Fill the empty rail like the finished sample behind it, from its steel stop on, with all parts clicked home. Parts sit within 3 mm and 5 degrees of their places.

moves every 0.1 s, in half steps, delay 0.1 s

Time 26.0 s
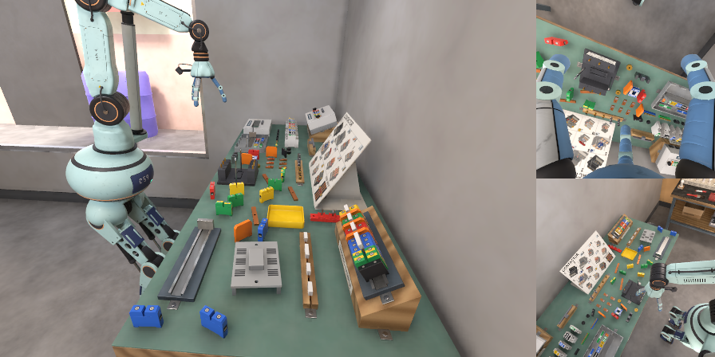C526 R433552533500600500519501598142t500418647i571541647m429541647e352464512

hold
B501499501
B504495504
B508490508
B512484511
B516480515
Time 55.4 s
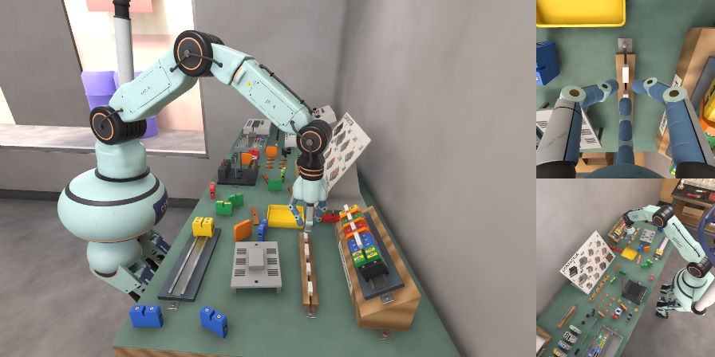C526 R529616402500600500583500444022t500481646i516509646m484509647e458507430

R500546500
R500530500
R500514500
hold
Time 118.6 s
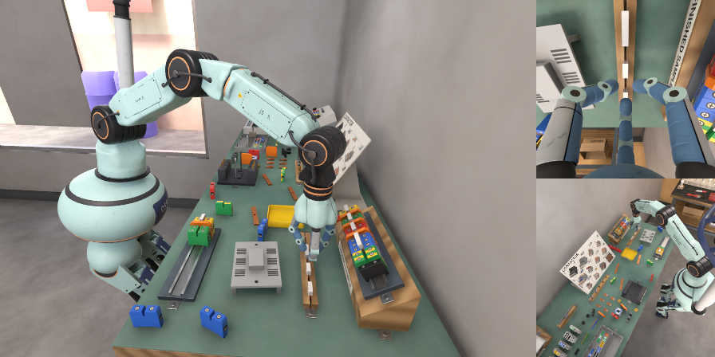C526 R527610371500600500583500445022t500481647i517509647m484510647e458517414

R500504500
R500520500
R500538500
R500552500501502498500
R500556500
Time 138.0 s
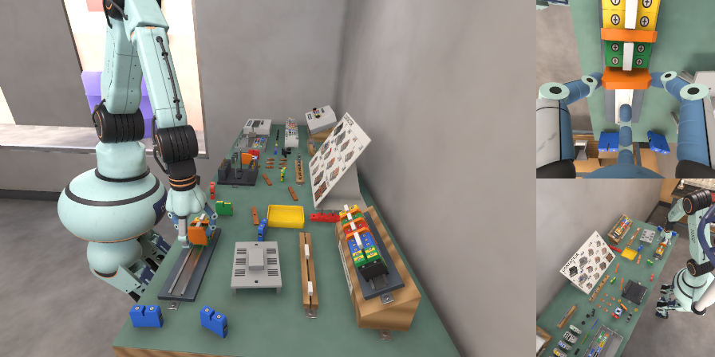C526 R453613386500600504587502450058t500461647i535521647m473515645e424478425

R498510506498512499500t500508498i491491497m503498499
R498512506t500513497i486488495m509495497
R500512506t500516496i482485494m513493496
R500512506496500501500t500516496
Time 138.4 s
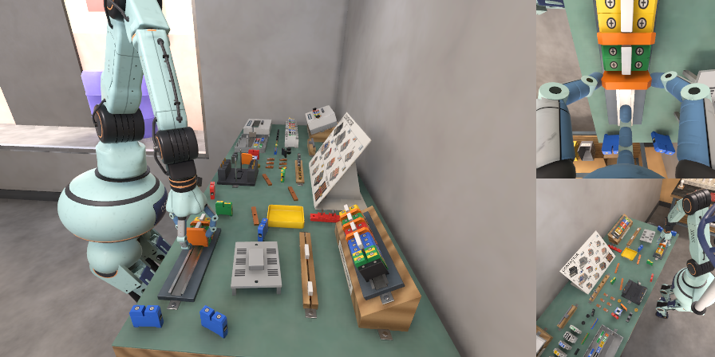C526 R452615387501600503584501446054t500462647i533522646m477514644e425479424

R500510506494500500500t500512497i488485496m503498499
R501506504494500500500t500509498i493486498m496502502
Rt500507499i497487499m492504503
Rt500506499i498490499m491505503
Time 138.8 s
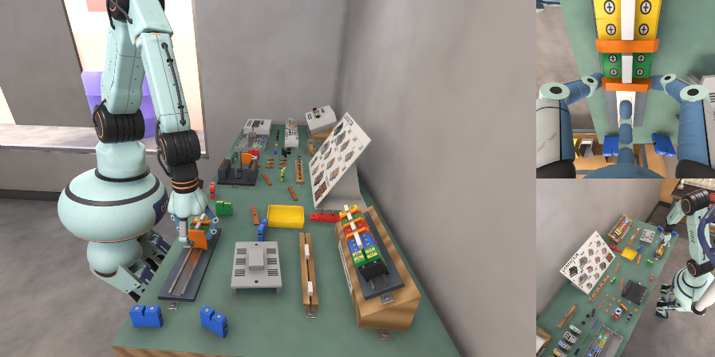C526 R452616388500600499584499446050t500462647i532523646m481511643e425479425

Rt500505499i498492499m493504502
Rt500504499i497495499m496502501
Rt500502500i498498500m502499500
Rt500499500i500501500m503498499
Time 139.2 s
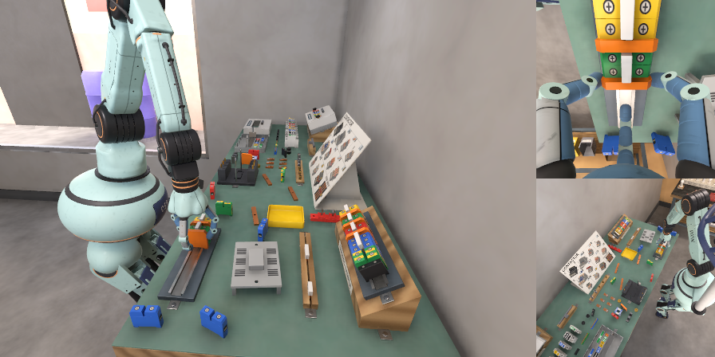C526 R452616388500600499584499446058t500461647i534522647m474515645e425479425

Rt500497500i502502500m501499499
Rt500495500i504502500m498501499
Rt500490500i509504500m486508501
Rt500493500i507502500m485509502
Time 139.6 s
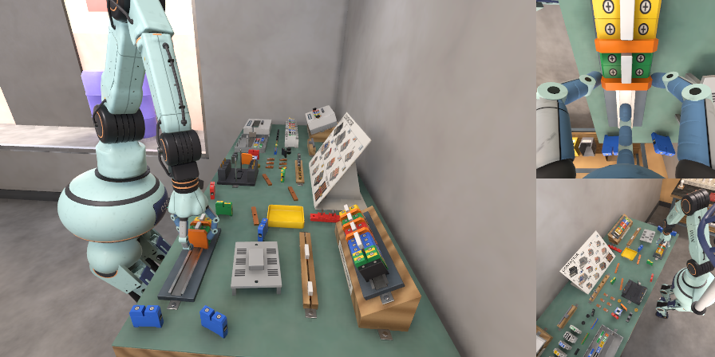C526 R452617388500600499584499446061t500457647i536524647m475514644e426479425

Rt500497500i503500500m487508502
Ri500498500
hold
Rm498501500
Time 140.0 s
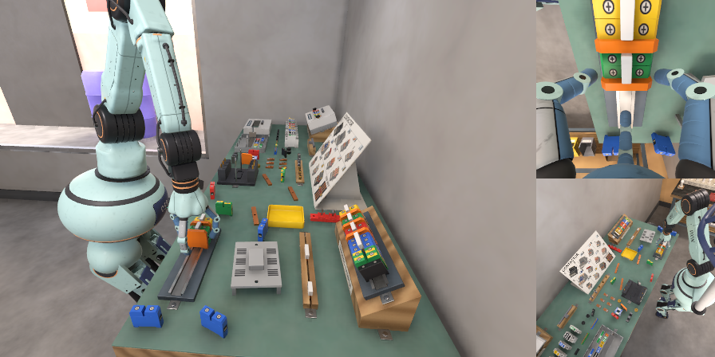C526 R452617388500600499584499446078t500452647i541524647m460523647e426479425

R500498500
R500492500
R501474498
R501458498499500498500
R509458496497500495500
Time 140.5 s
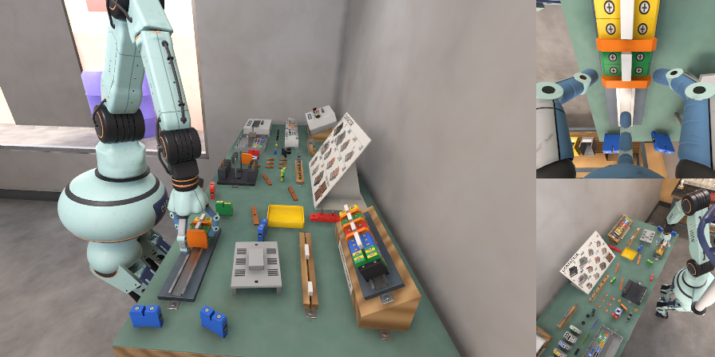C526 R453613387501600498584499446079t500452647i541524647m460523647e422476428

R520472495498500493500
R533486495498500493500
R539498494497500495500
R530510496
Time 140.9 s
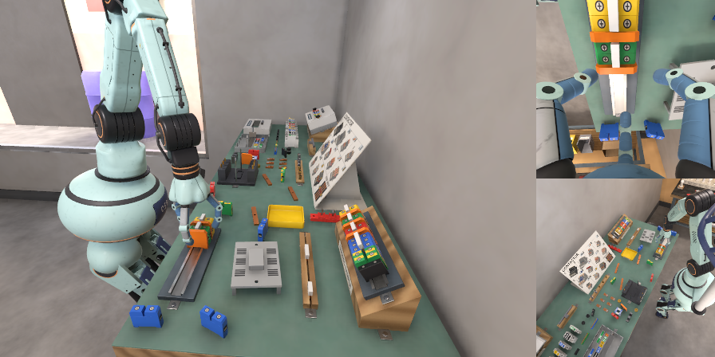C526 R458608387505600496584494446079t500452647i541524647m459523646e422476430

R513518499
R502522499
R500526500t500501500
R500532500
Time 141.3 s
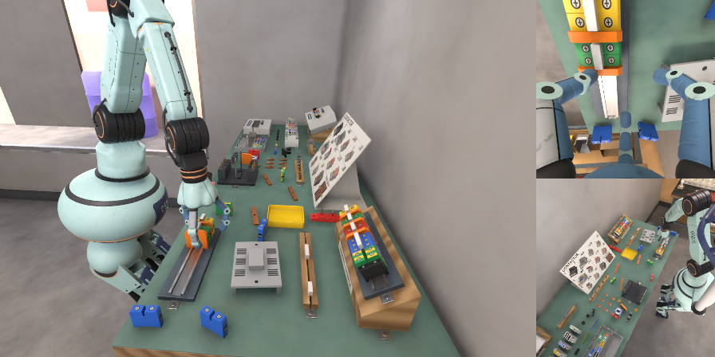C526 R460610386505600496584494446079t500453646i541524647m459523646e425477428

R501538498
R502538499
Rt500497503
R505534497t500496504
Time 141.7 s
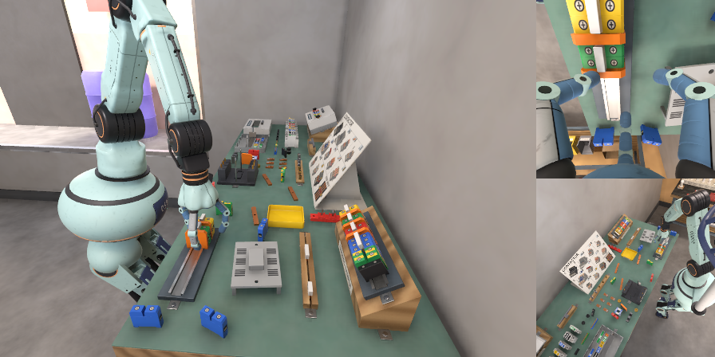C526 R460611387501600498583498445077t500456644i541524647m459523646e426478427

hold
R505530497t500489504i504502499m495503500
R505510497493498488500t500487504
R504490501t500486504i504502500
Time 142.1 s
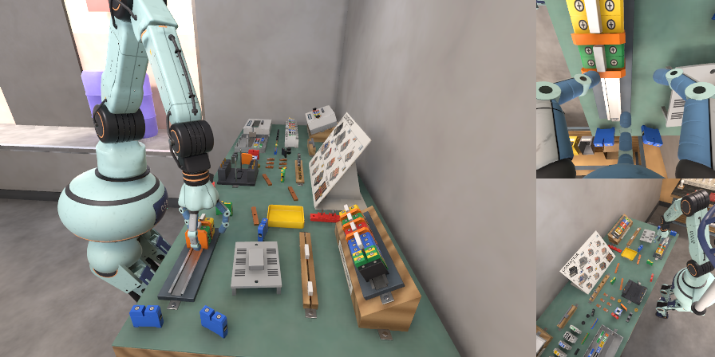C526 R460611386501600499583499444080t500454645i542525647m458525647e425478427

R499480510494492490500t500486502
R497474524495486495500t500492500
R496476551496470501500t500503499
R494482579496452505500t500506499
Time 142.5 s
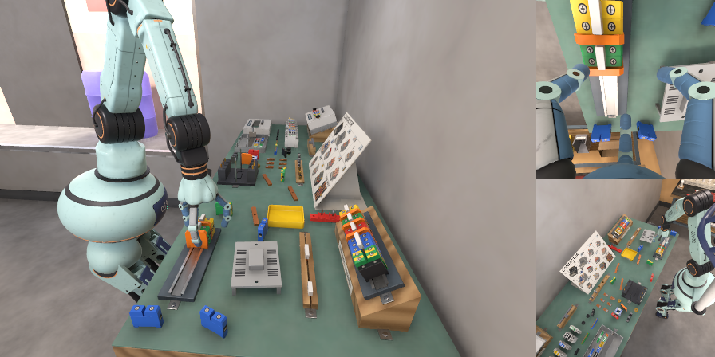C526 R460607390504600496587495451094t500440648i546526647m455526646e421474434

R491490599499442510500t500506499
R490496607501436511500t500503499
R491500612501434511500
R491500612503434511500
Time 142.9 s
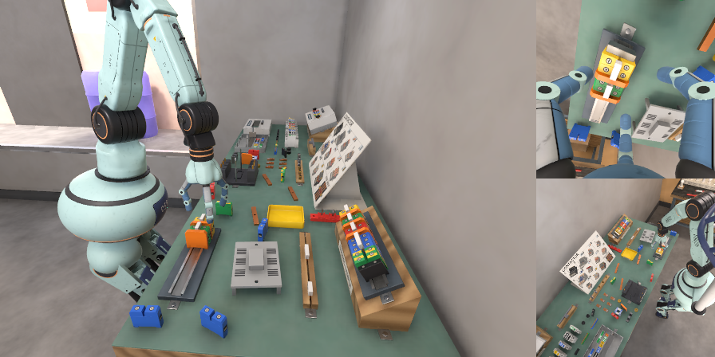C526 R458605411499600496600500494090t500447647i546526647m455526646e417470445

R491500614505432512500
R491500612505434512500
R491502612507434512500
R491502612509434511500
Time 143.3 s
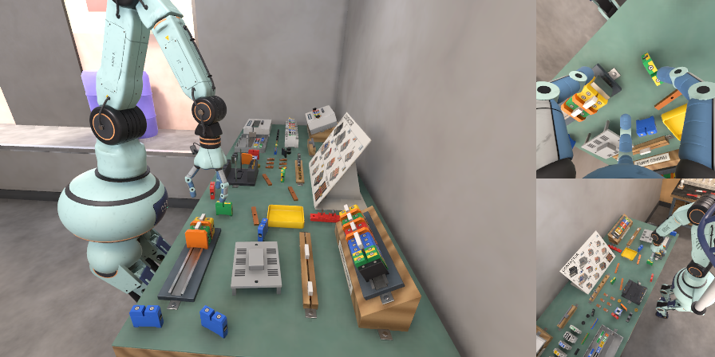C526 R456604435493600496590508542090t500447647i546526647m455526646e415469452

R491502614509434511500
R491500612511436512500
R493504606511438512500
R493508590510446509500
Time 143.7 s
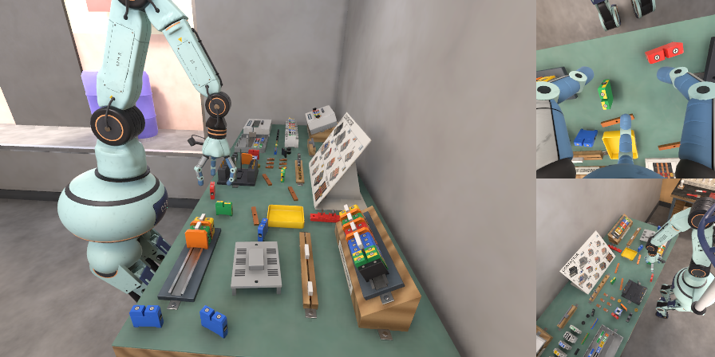C526 R454605460486599496558511581090t500447647i546526647m455526646e416469458

R497514562509464507500
R499516533507482504500
R501512513504494501500
hold
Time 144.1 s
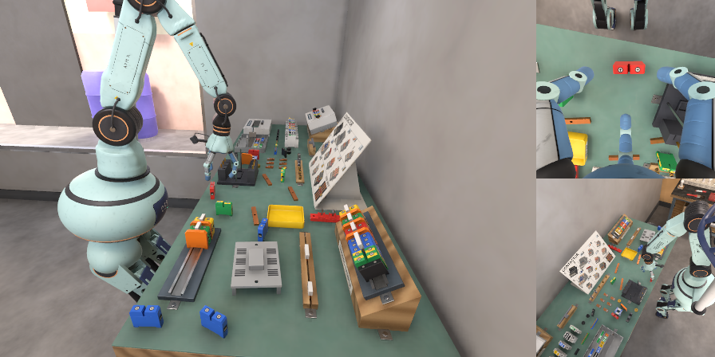C526 R453608471483598497537509592090t500447647i546526647m455526646e420471462

hold
R500500500
R500504500t500506500i495497500m505497500
R499522502t500512500i490494500m510494500
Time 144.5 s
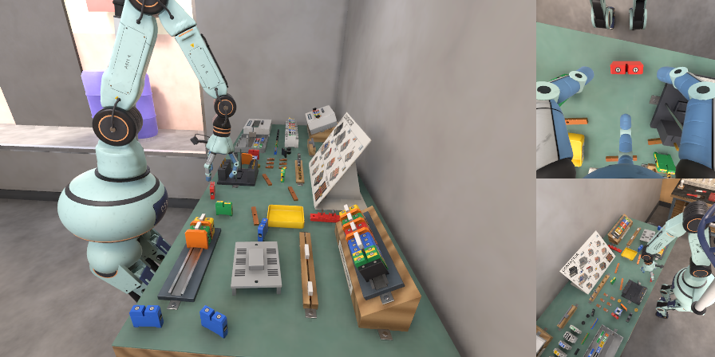C526 R453608471483599498537509592090t500447647i546526647m455526646e420471462

R499542502t500512500i490494500m510494500
R502554501t500512500i490494500m510494500
R502558501t500503499i496498499m503498499
R500544500t500507499i491495498m509495498
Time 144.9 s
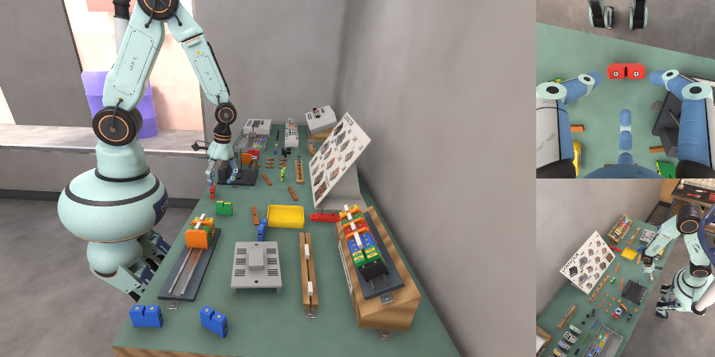C526 R453617472483598498537509592064t500461647i535520647m465520647e430477464

R500526500500500500500t500502500i498499500m502499500
R500512500t500508499i491494498m507496499
R500506500t500508499i491493498m506497499
Rt500509498i489491497m508495498
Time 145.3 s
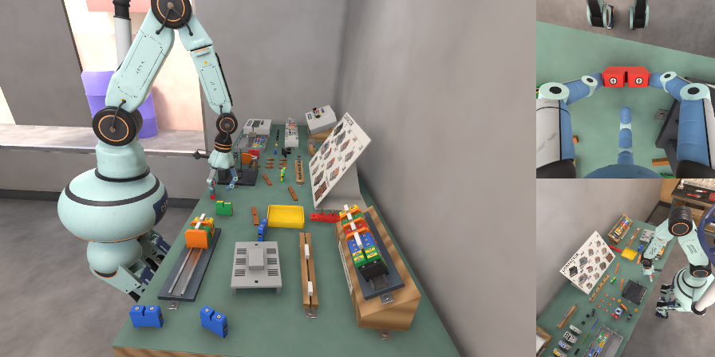C526 R453622472482598498537509592059t500462647i533520646m470518646e433479465

Rt500510498i489490497m507496498
Rt500511497i488489496m506497498
R500500500t500512497i487488496m504497499
R500494500i486487496m504498499
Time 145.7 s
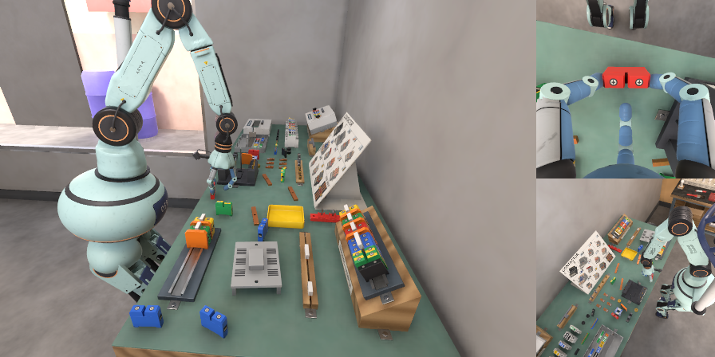C526 R453622472482598498537509592050t500463646i532521646m479512643e433479465

R501482498500502500500t500513497i486486495m504498499
R499458487500508500500t500511497i490486496m501500500
R497436472501514498500t500508498i495487497m496502501
R497422445499530496500t500506499i498489499m493504503
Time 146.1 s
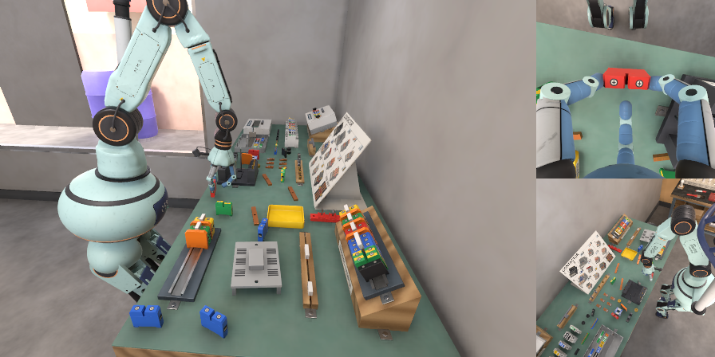C526 R453616470483598498541509591047t500463646i529522646m482511643e425474461

R498416418499544496500t500505499i499491499m492505502
R499422402499552496500t500504499i498492499m493504502
R498436396499556496500t500507498i495491498m498501500
R497460393499558498500t500510497i489488496m504497498
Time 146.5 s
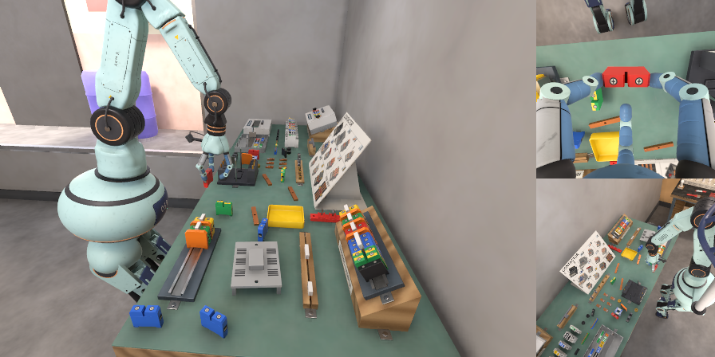C526 R453599452487599504569506572056t500462647i533520647m474516645e407466455

R499482394500558500500t500515496i484486494m510494496
R501494392500558500500i483485494m510494496
R500500390500560500500i484485494m507496498
R497502391502558501500i487484495m502499500
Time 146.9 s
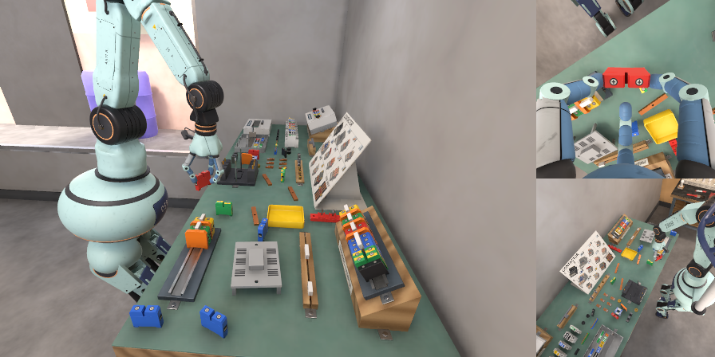C526 R453595429491599510593505536047t500463646i530521646m482510642e408467450

R498502389502560501500t500510498i493486497m496502502
R499502392502560501500t500507498i496488498m492504503
R499502392503558503500t500506499i498490499m491505503
R499502392505558504500t500505499i498492499m492505502
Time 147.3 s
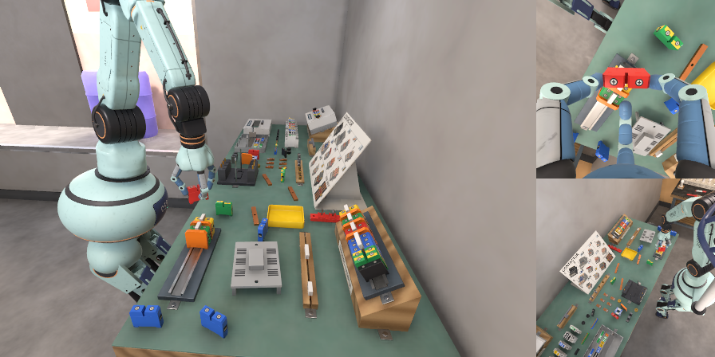C526 R452595406497599516600505492050t500463646i532520647m479512644e414470439

R498504396505556504500t500506499i496492498m496503501
R497518414503546503500t500510498i489489496m503499499
R500536435503534503500t500514496i483486494m510494497
R502554465501518502500t500515496m510494496
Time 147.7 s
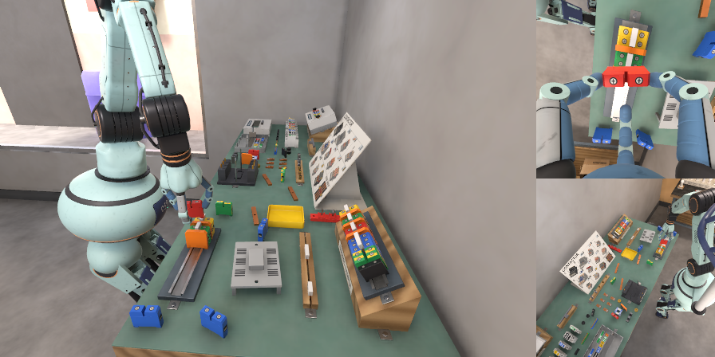C526 R452597386501598520590508457054t500463647i533520647m475515645e419476425

R500566485499508502500t500516496i484484494m508495497
R501564498t500512497i489484495m501500500
R500556500t500509498i494486497m495503502
R500538500t500507498i497488498m492505503
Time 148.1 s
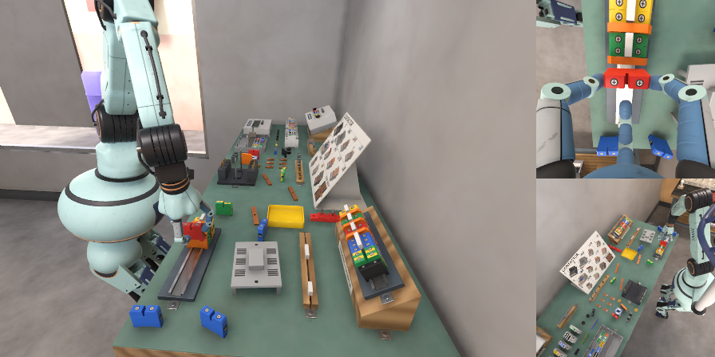C526 R452611383501598521587510451046t500464646i530522646m483510642e424482417

R500520500t500506499i498490499m492505503
R499506502t500505499i497492499m493504502
Rt500506499i494492498m497502501
R500500500t500510498i489489496m503498499
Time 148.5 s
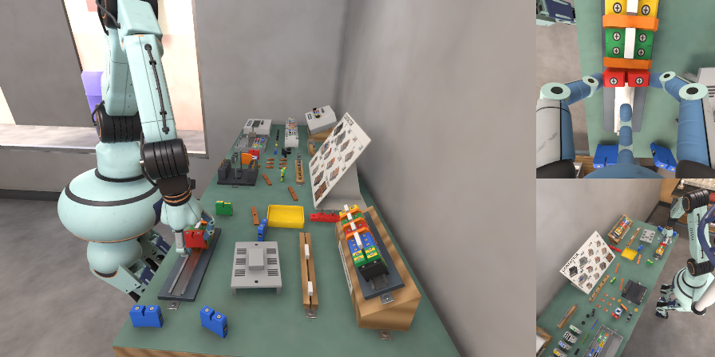C526 R452615383501598521587510451055t500463647i533520647m475515645e425483416

Rt500513496i484487494m508495497
R501502498500502500500t500516495i482485493m511493496
R501506498501508502500t500514496i486486495m506496498
R500512500503514503500t500510498i491486497m499501501
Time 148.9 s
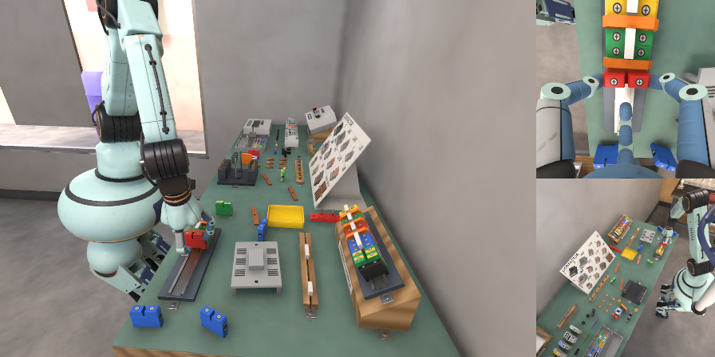C526 R452615383501598521586510450047t500464646i530522646m482510642e426484415

R499514502503510503500t500507499i495487498m493504503
R498514506t500506499i497489499m492505503
R500512506498502501500t500505499i497491499m493504502
R500510506494500500500t500505499i497493499m494503501
